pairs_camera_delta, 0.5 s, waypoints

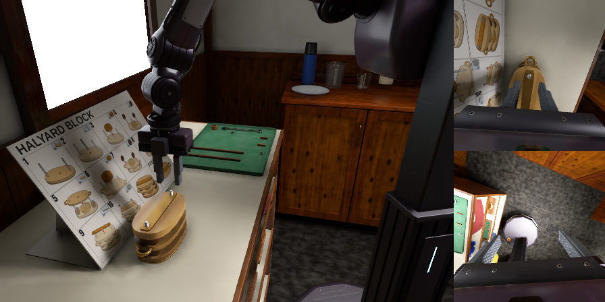R 561 -422 1202, 0 91 42, 98 -8 16, 110. L -133 63 756, 0 90 43, 98 10 -20, 33. Base. Camera 1371, 0 -91 -42

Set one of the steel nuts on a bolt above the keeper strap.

R: position x=-1 y=+0 z=+0 | L: position x=+48 y=-58 z=+175 rotation rx=+0.0 ry=-5.2 rz=-3.0 grip=-10 | base forward=+0 left=+0 turn_left=+0.0
